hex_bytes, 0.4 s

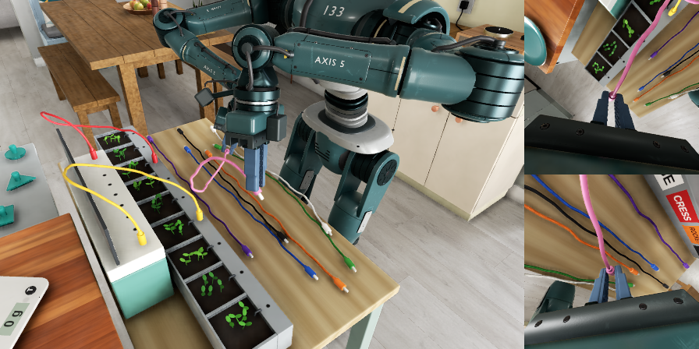R -98 593 896, -29 95 14, -95 -30 7, 13. L -10 379 475, -2 96 -28, 44 26 86, 12. Base. Camera 673, 0 61 79, 100 0 0

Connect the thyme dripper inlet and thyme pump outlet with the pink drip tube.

AEF8086DD83BA42AA8FEEC5172E6717D5A605A1FFF800800800
